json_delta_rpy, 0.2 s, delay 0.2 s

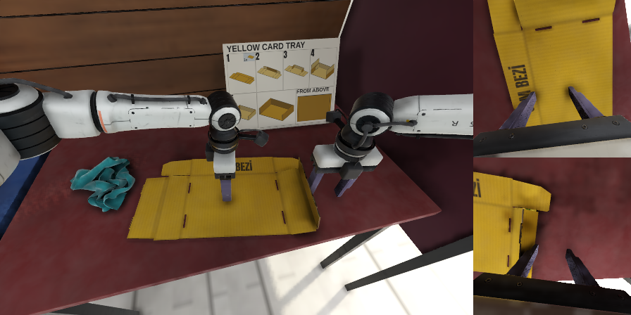R 428 -243 34, 0 -2 -100, 4 -100 2, 71. L 468 28 15, 1 1 -100, -100 -4 -1, 84. Base. Head 0 49. Camera 146 -1 497, 66 0 -75, 0 -100 0

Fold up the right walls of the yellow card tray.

{"right": {"position": {"x": -1.3, "y": 12.1, "z": 9.1}, "grip": 0.58}}
